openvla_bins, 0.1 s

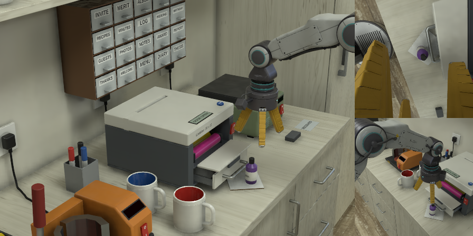R 232 54 1668, 1 92 40, -84 -21 50, 100. Camera 1731, -1 -92 -39

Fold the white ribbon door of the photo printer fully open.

133 119 121 128 128 128 253
